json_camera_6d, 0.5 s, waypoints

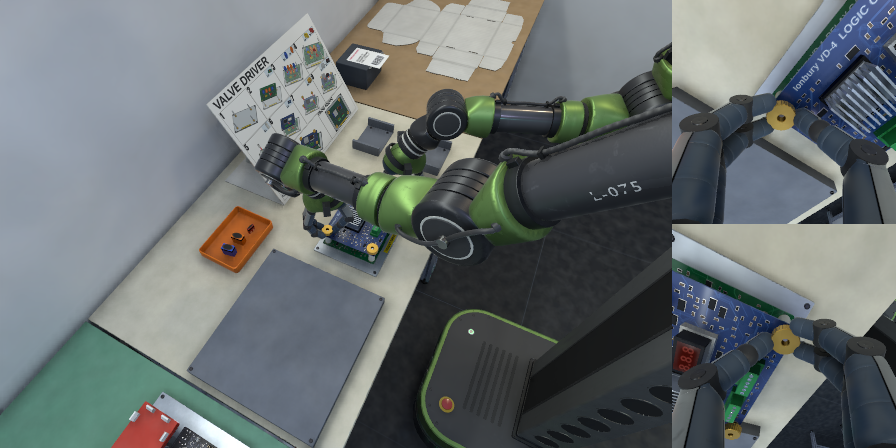R 151 -68 925, 6 59 81, 100 -10 -1, 13, tips 0 -17 145, 12 13 146, -12 14 146. L -17 11 879, 4 58 82, 99 -10 2, 14, tips 0 16 145, 12 -15 146, -12 -15 146. Base. Camera 766, -5 -58 -81
{"right": {"position": [0.151, -0.068, 0.925], "rotation": [-0.072, -0.804, 0.591, 0.995, -0.096, -0.008], "gripper": 0.013, "thumb": [0.000, -0.017, 0.145], "index": [0.012, 0.013, 0.146], "middle": [-0.012, 0.014, 0.146]}, "left": {"position": [-0.017, 0.011, 0.879], "rotation": [-0.093, -0.812, 0.577, 0.995, -0.097, 0.023], "gripper": 0.014, "thumb": [0.000, 0.016, 0.145], "index": [0.012, -0.015, 0.146], "middle": [-0.012, -0.015, 0.146]}, "base": [0.000, 0.000, 0.000]}

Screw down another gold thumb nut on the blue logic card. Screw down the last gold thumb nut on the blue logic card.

{"right": {"position": [0.150, -0.069, 0.926], "rotation": [-0.003, -0.809, 0.587, 0.999, -0.033, -0.040], "gripper": 0.000, "thumb": [0.000, 0.000, 0.138], "index": [0.012, 0.002, 0.142], "middle": [-0.012, 0.003, 0.141]}, "left": {"position": [-0.017, 0.010, 0.878], "rotation": [-0.022, -0.813, 0.582, 0.999, -0.044, -0.023], "gripper": 0.000, "thumb": [0.000, 0.004, 0.141], "index": [0.012, -0.006, 0.143], "middle": [-0.012, -0.007, 0.143]}, "base": [0.000, 0.000, 0.000]}
